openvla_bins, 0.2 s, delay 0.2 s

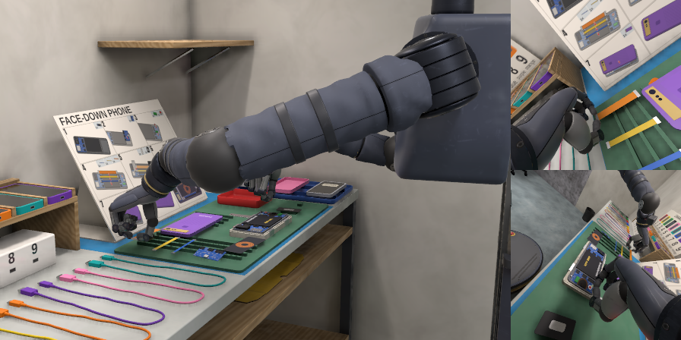R 27 78 1580, -4 99 14, -41 12 -91, 0, tips 17 40 105, 19 51 107, 6 44 68, -10 42 60, -22 41 55. L -247 146 1350, -6 97 23, 91 15 -38, 3, tips 17 -34 106, 18 -60 108, 7 -44 67, -10 -42 60, -22 -40 54. Base. Camera 1291, 0 -98 -20

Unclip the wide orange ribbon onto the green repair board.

128 128 128 128 128 128 1 128 128 128 128 128 128 128 128 128 128 128 128 128 128 128 129 132 129 128 128 128 0 128 128 128 128 128 128 128 128 128 128 128 128 128 128 128 128 128 128
